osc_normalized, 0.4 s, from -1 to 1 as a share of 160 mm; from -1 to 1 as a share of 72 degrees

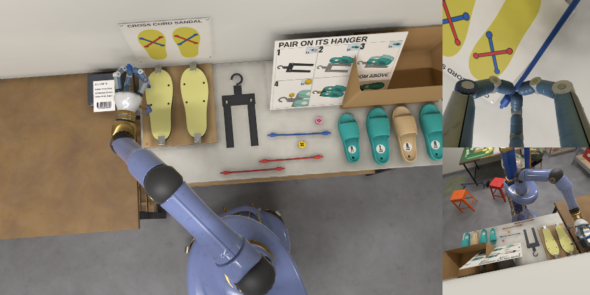R 781 122 969, 90 -44 1, 43 89 -12, 7, tips 0 -13 132, 9 6 132, -9 6 132. Base. Camera 230 20 2160, 16 -6 -98, -37 -93 -1

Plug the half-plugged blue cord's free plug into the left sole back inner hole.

[-0.123, -0.074, -0.002, 0.201, -0.081, -0.019, 1.00, 0.000, 0.000, 0.000, 0.000, 0.000, 0.000, 0.000, 0.000, 0.000, 0.000, 0.000, 0.000]
